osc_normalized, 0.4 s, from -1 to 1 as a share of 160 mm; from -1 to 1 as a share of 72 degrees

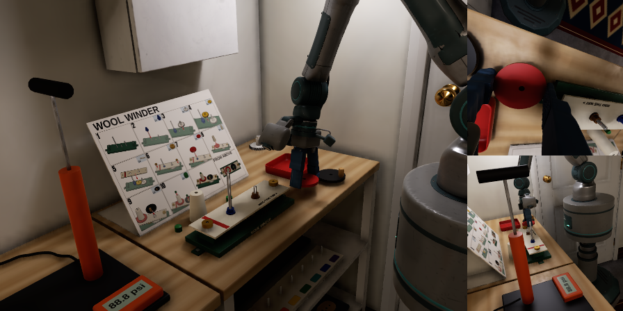R 435 82 45, -1 23 -97, -5 97 23, 79. Base. Camera -129 870 517, 66 -65 -37, -71 -70 -6

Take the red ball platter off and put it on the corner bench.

[-0.005, -0.002, -0.133, 0.000, 0.000, 0.000, -0.35, 0.000, 0.000, 0.000]
